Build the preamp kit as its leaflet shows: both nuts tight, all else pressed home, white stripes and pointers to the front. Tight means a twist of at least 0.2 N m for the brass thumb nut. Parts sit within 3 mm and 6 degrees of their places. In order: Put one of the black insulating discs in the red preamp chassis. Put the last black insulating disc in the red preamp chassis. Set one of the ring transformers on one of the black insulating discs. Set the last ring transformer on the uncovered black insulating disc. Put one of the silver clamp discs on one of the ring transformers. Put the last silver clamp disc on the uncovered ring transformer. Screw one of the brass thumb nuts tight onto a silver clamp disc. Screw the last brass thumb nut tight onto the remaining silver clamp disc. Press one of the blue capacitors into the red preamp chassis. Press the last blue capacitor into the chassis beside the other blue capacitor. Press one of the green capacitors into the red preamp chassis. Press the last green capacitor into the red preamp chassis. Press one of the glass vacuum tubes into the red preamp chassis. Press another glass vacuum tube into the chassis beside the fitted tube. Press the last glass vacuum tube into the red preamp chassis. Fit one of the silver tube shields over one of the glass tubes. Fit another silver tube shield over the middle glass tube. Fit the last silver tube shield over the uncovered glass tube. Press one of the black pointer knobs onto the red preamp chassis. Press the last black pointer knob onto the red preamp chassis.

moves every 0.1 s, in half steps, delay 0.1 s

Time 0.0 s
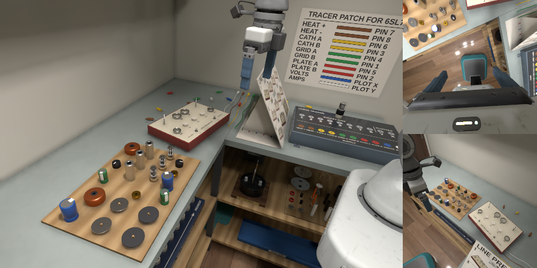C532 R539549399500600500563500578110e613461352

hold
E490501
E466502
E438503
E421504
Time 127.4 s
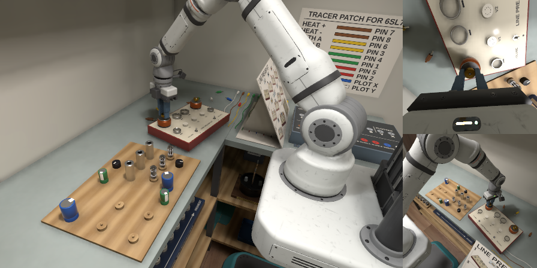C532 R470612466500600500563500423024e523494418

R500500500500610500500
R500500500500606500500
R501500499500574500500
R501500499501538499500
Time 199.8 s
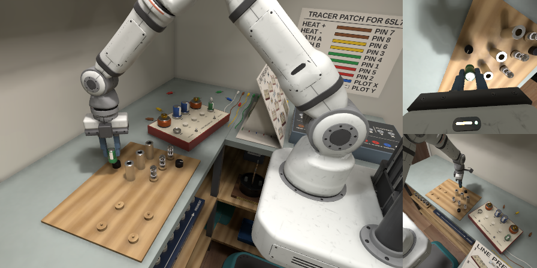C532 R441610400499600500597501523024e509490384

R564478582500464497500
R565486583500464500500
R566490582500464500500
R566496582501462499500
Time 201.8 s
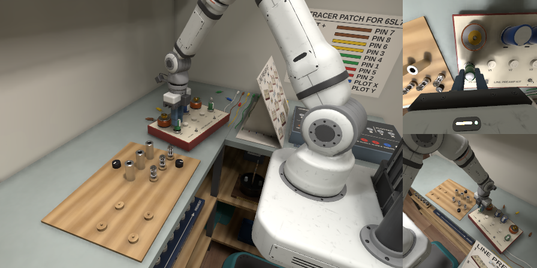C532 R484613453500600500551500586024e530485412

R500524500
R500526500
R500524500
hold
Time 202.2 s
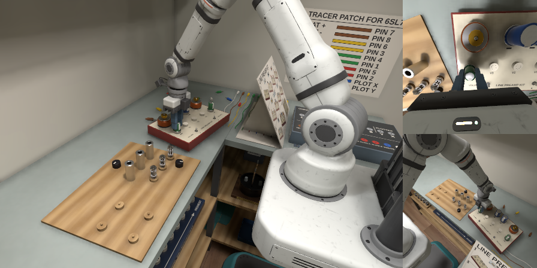C532 R484616453500600500551500586024e528486413

hold
R500506500
R500498500
R500496500
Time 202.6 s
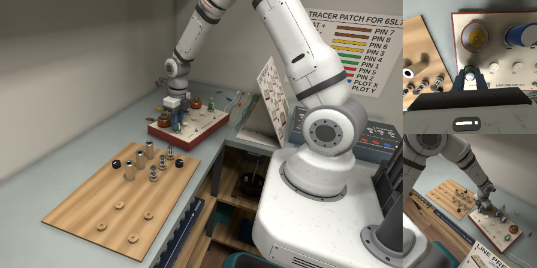C532 R484616453500600500551500586024e528486413

hold
hold
R500496500500500500511
hold
hold
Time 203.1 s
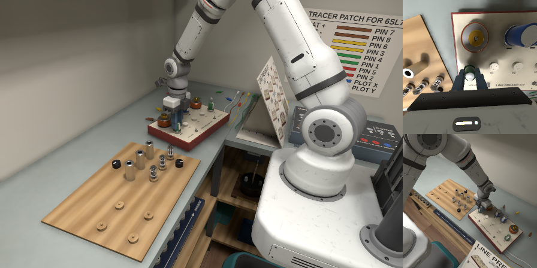C532 R484616453500600500551500586025e528486413

hold
hold
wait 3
R500480500
R500460497500500500496
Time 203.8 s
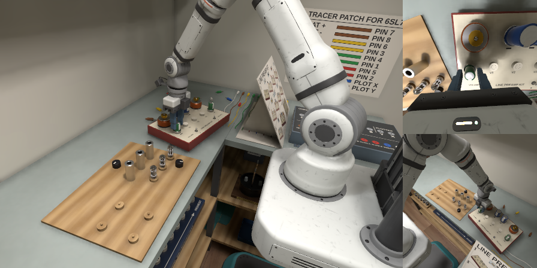C532 R484616453500600500551500586035e529486413

R500452482
R498456460
R492470431
R491486406500502500500
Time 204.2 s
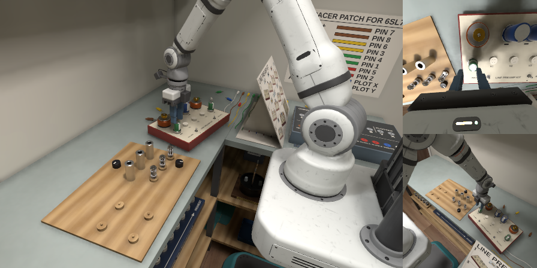C532 R484607449500600500551500586031e533481407

R492504396500504500500
R492516404
R494526430
R498528458
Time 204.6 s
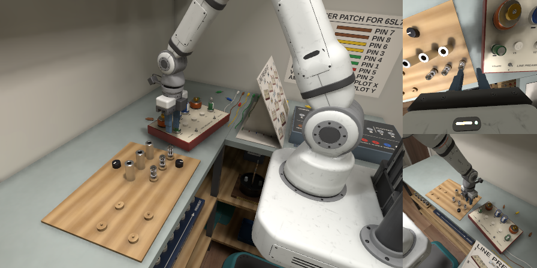C532 R482607428500600501552499585031e532476397

R500520482
hold
R500500500
hold
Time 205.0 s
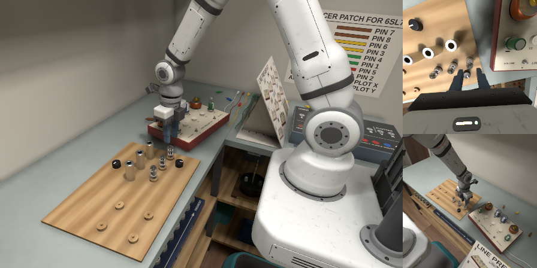C532 R481611423500600500552500585031e530477395

R500502500
R499518501
R497536503
R497546503
R499550501
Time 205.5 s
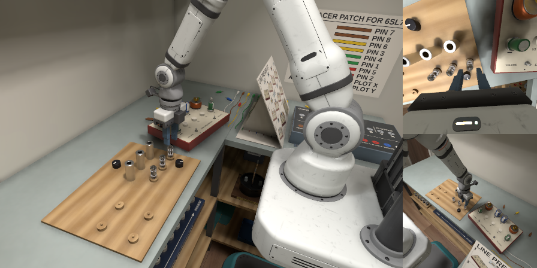C532 R481615423500600500552500585031e527480397

R500540500
R500526500
R500512500
hold
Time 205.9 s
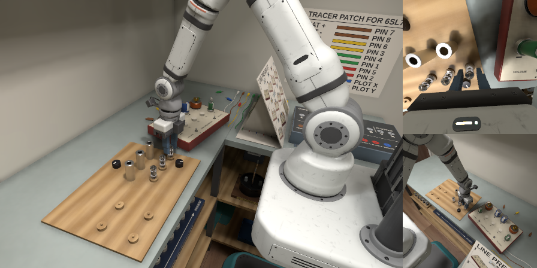C532 R481623423500600500552500585031e522484400

R500500500
R501500499500502500482
hold
hold
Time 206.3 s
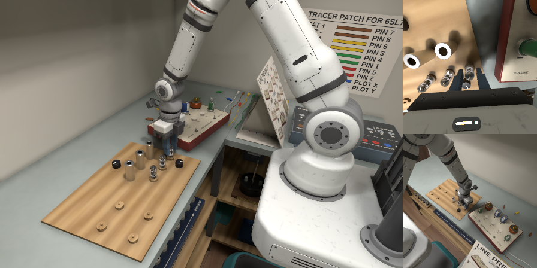C532 R481624423500600500553500585028e521485400

hold
hold
hold
R502478504500500500490
R506454508
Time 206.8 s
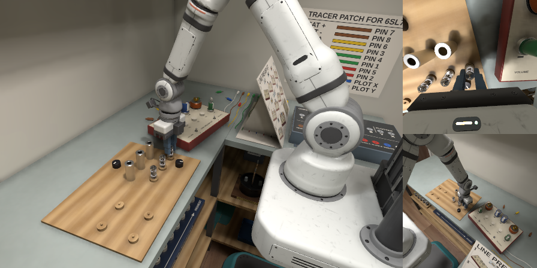C532 R481624423500600500553500585020e521485400

R524442527500508500500
R541442547500516500500
R547452567499522499500
R551464575499526499500
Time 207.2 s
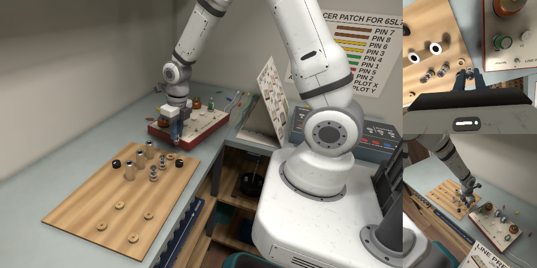C532 R487611431500600500559500580020e531478399

R548474581500528500500
R547480585501526499500
R544484588501526499500
R539488591501526499500
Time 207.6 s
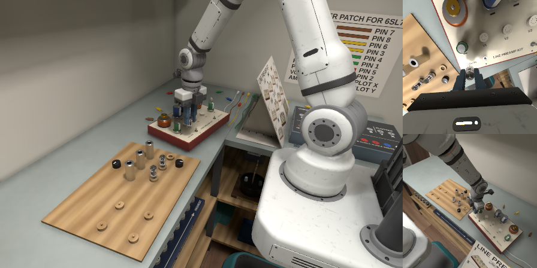C532 R497606449500600499574500567020e539476406

R535494593501526499500
R532498593500526500500
R526500596500526500500
R523504597501526499500
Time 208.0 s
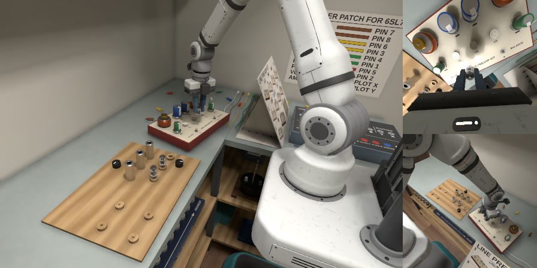C532 R505605469500600499586501551020e543479415

R518510594503526500500
R513514590501524501500
R508518569500516500500
R502520542
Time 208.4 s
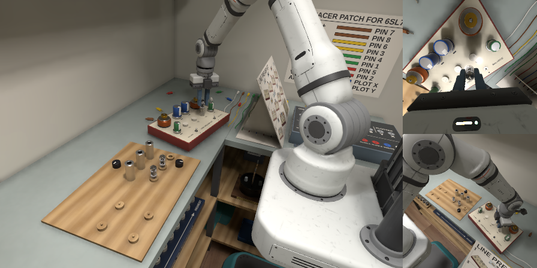C532 R509607489500600499594501534020e544487427

R500512518
hold
hold
hold
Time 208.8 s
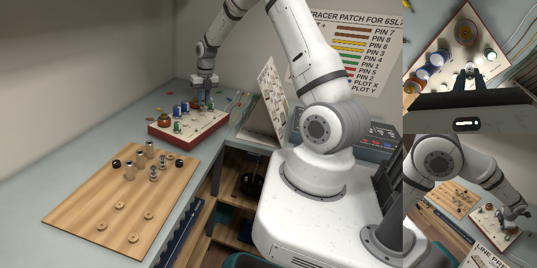C532 R509609493500600499594500533020e543490431

hold
R500500500
R500504500
R501514501
R501518501
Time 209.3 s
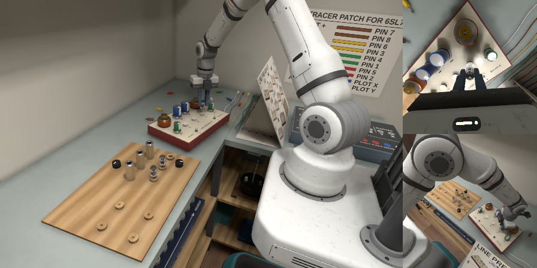C532 R509610493500600500594500533020e543490431

R501518501
R501512499
hold
hold
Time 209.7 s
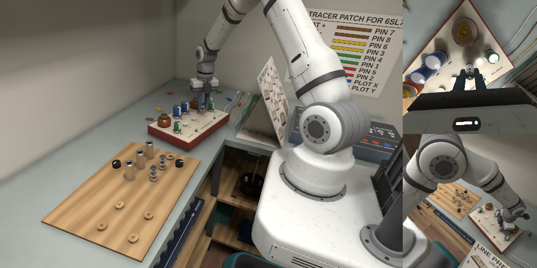C532 R509613493500600499594500533020e543492433

hold
R500506500
R500514500
R500518500
R500522500
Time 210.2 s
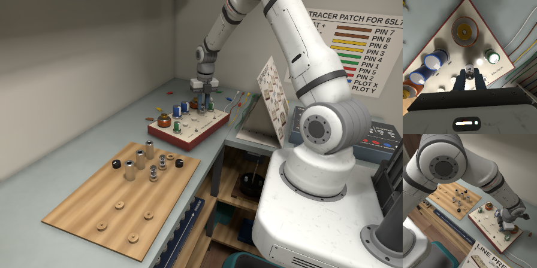C532 R509614493500600500594500533020e542493433

R500522500
hold
hold
R500510500
R500498500
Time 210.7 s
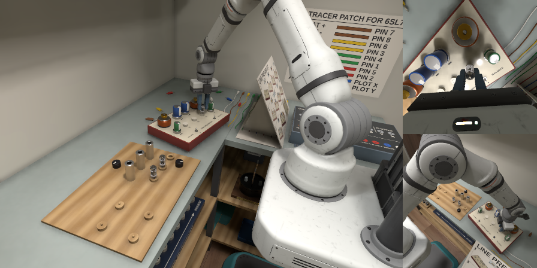C532 R509614493500600500594500533020e542493433

R500496500
hold
hold
R500496500500500500511
hold
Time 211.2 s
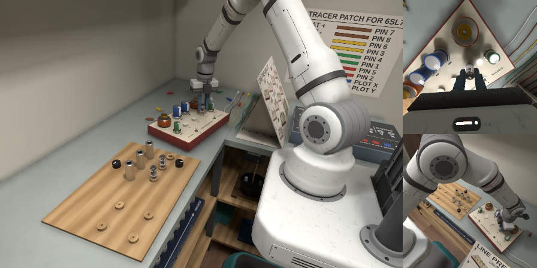C532 R509614493500600500594500533020e542492433

hold
hold
hold
hold
R500484500
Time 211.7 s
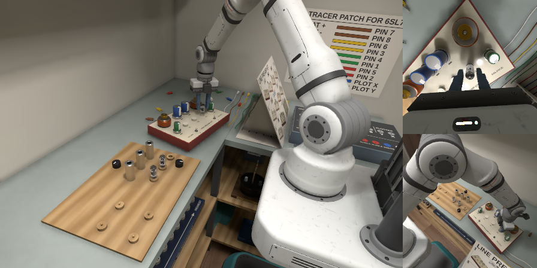C532 R509613493500600500594500533031e542492433

R500466500
R500456497
R498458490
R487468467
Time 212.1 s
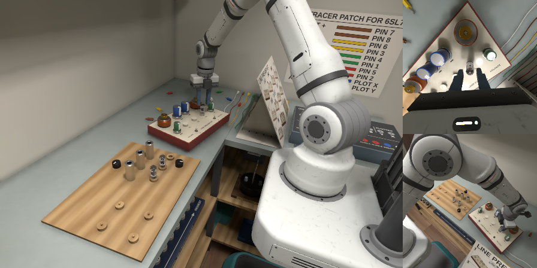C532 R509608493500600500594500533031e544489430

R477478439
R469486418500502500500
R466492410
R464496406
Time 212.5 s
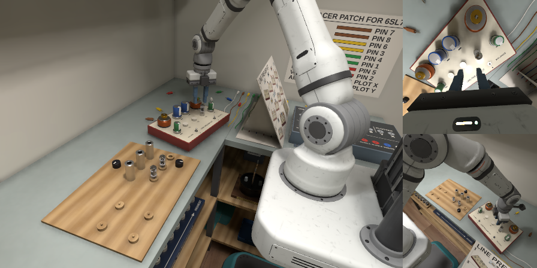C532 R505602481500600500594500533031e543483422

R463500404
R464502403
R464502406
R464504406
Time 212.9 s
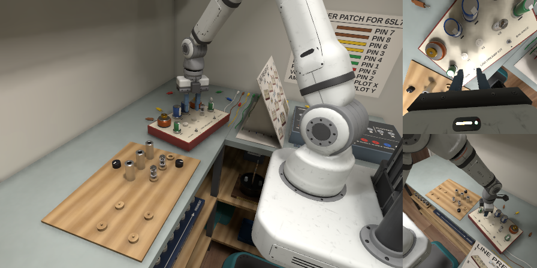C532 R496602460500600501595500532031e540478411

R463506404
R464508403499502499500
R464508406
R464510406
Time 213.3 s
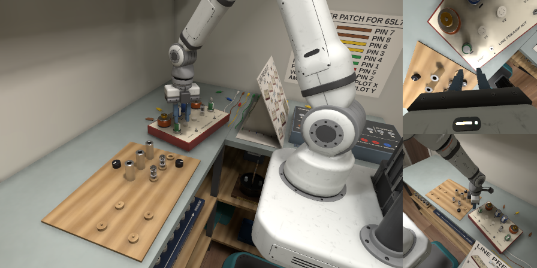C532 R488603439500600500595500532031e537476401

R465514407499500501500
R464518408
R467520414
R475522435
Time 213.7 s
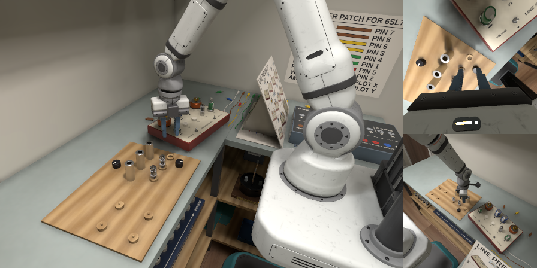C532 R480606419500600500595500531031e532475392

R484522458
R493514481
hold
R500500500
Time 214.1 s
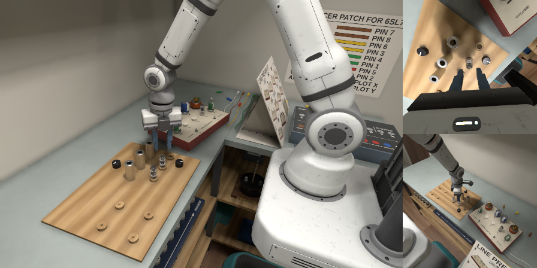C532 R476611409500600500595500531031e527477388

hold
hold
hold
R499518501
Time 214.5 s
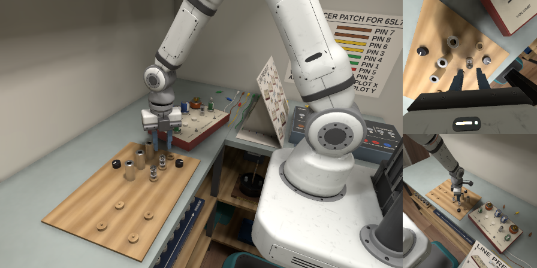C532 R476611409500600500595500532031e527477389

R499536501
R497548503
R500548503
R500540500
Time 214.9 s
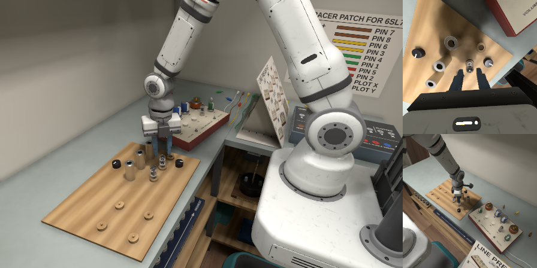C532 R476617409500600500595500532031e523481390

R500526500
R500512500
hold
R500500500
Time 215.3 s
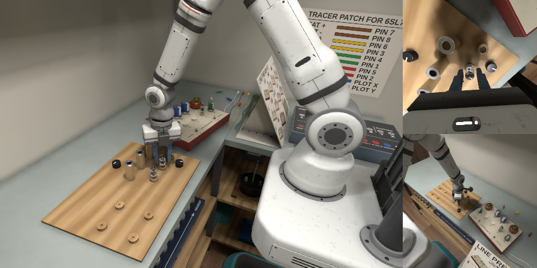C532 R476624409500600500595500532031e518484392

R501500499500502500482
hold
hold
hold
hold
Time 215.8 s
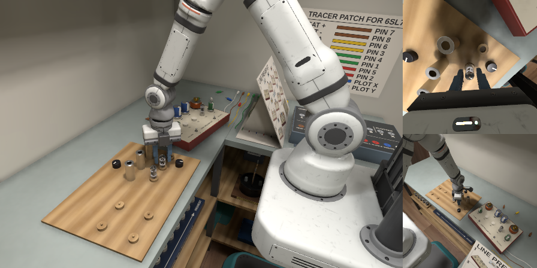C532 R476624409500600500595500531031e518484392

hold
hold
hold
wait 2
R502484504500500500490
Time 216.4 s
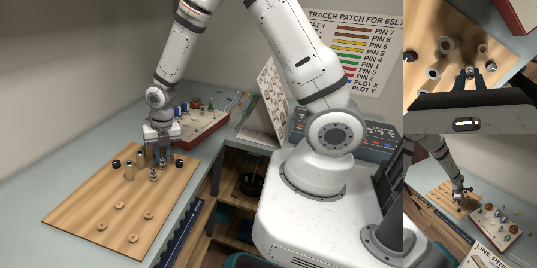C532 R476624409500600500595500531020e518484392

R506470508
R523462529500502500500
R538462550500504500500
R545466570500508500500
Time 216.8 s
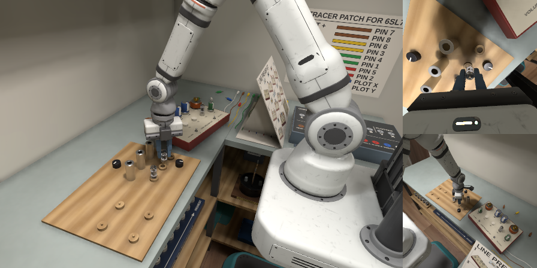C532 R478619412500600500595500530020e523481392

R547468580501510499500
R545472584501510499500
R541474589500510500500
R539478591500512500500
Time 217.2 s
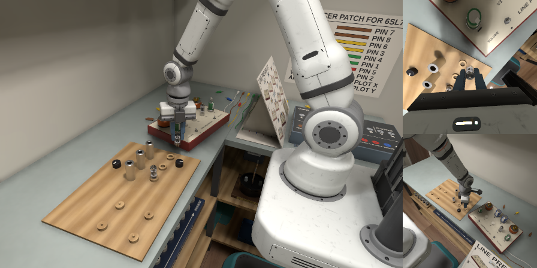C532 R488612428500600500597500524020e533477399

R535482593501512499500
R530484595501510499500
R528486595501510499500
R523488597501512499500
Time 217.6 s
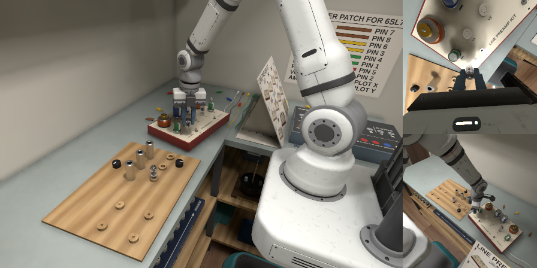C532 R496607449500600499599500516020e539477407

R516492598501512501500
R511500599501510501500
R508506593501510499500
R503516568
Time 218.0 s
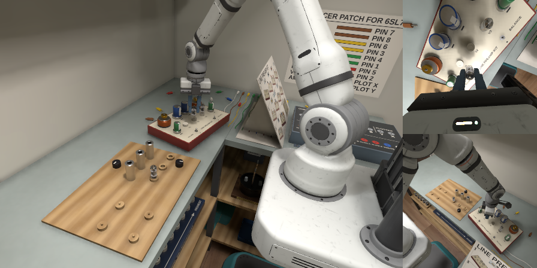C532 R500606470499600500600501507020e541482418

R501522538
R501516517
hold
hold
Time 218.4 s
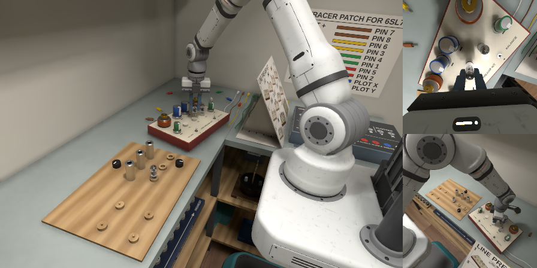C532 R501609480500600500600500505020e539487424

R499498499
hold
hold
R500508500
